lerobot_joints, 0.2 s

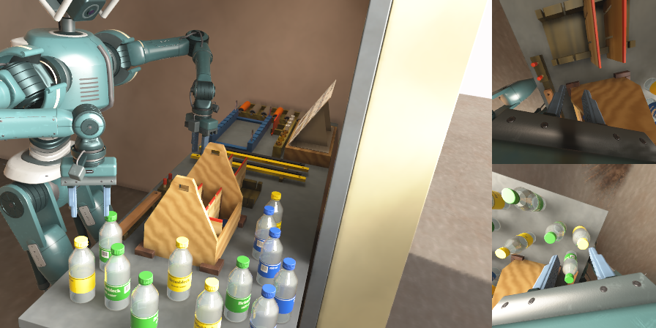R joints 128 91 -128 129 -90 90 -81, 315 -369 1008, 0 0 -100, -87 -49 0, 56. L joints 106 52 -119 122 -91 71 -48, 374 206 955, 0 0 -100, 90 -45 0, 32. Torso joints 442. Base. Camera 801 -1150 1539, -17 90 -40, 96 24 12
{"right_j1.pos": 128.4, "right_j2.pos": 90.9, "right_j3.pos": -128.3, "right_j4.pos": 128.6, "right_j5.pos": -90.2, "right_j6.pos": 90.3, "right_j7.pos": -81.5, "right_grip.pos": 51, "left_j1.pos": 105.7, "left_j2.pos": 51.8, "left_j3.pos": -119.3, "left_j4.pos": 122.3, "left_j5.pos": -90.7, "left_j6.pos": 70.5, "left_j7.pos": -48.3, "left_grip.pos": 29, "t1.pos": 441.8, "forward.pos": 0.0, "left.pos": 0.0, "turn_left.pos": 0.0}

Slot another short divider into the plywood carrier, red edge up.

{"right_j1.pos": 128.4, "right_j2.pos": 90.8, "right_j3.pos": -128.2, "right_j4.pos": 128.7, "right_j5.pos": -90.2, "right_j6.pos": 90.3, "right_j7.pos": -81.4, "right_grip.pos": 51, "left_j1.pos": 104.1, "left_j2.pos": 55.3, "left_j3.pos": -120.7, "left_j4.pos": 116.1, "left_j5.pos": -91.6, "left_j6.pos": 69.4, "left_j7.pos": -48.4, "left_grip.pos": 29, "t1.pos": 441.5, "forward.pos": -0.1, "left.pos": -0.1, "turn_left.pos": 0.0}
